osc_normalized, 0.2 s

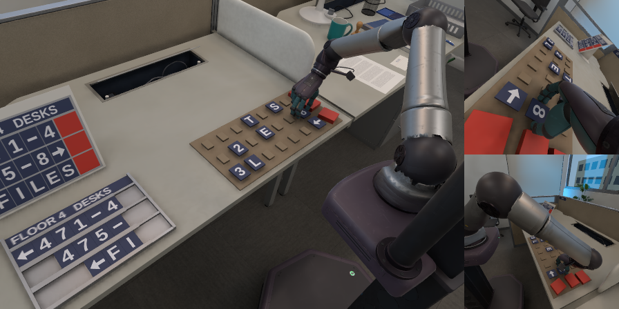R 544 -123 24, 0 1 -100, -22 98 1, 48, tips 15 15 124, 24 78 125, 7 78 125, -10 40 66, -22 40 59. Base. Camera -141 657 794, 56 -41 -72, -49 -86 10

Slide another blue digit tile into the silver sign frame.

[0.000, 0.000, 0.000, 0.000, 0.000, 0.000, 0.19, 0.000, 0.029, 0.000, 0.000, -0.032, 0.000, 0.000, -0.032, 0.000, 0.000, 0.000, 0.000, 0.000, 0.000, 0.000, 0.000, 0.000, 0.000]
